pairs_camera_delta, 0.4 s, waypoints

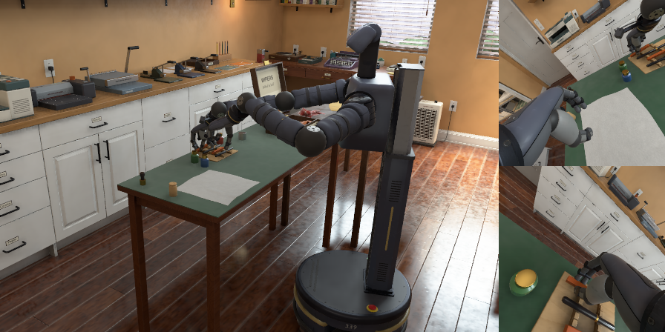R -237 -86 2101, -2 93 37, -86 -21 47, 7, tips 15 36 125, 24 59 125, 6 58 125, -10 41 58, -21 40 53. L -112 -80 1687, -7 88 47, 92 24 -30, 39, tips 14 -20 124, 24 -74 125, 6 -74 125, -10 -40 66, -21 -39 60. Base. Camera 1510, 3 -93 -37

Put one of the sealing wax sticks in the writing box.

R: position x=+9 y=-21 z=-5 rotation rx=-0.4 ry=-0.7 rz=+0.4 grip=-7 thumb thumb_x=+1 thumb_y=+13 thumb_z=-4 index index_x=-1 index_y=-6 index_z=-2 middle middle_x=+0 middle_y=-7 middle_z=-3 ring ring_x=+0 ring_y=+0 ring_z=-1 little little_x=+0 little_y=+0 little_z=+0 | L: position x=+0 y=+0 z=+0 grip=+1 thumb thumb_x=+0 thumb_y=-1 thumb_z=+0 middle middle_x=+0 middle_y=+0 middle_z=+0 ring ring_x=+0 ring_y=+0 ring_z=+0 little little_x=+0 little_y=+0 little_z=+0 | base forward=+0 left=+0 turn_left=+0.0
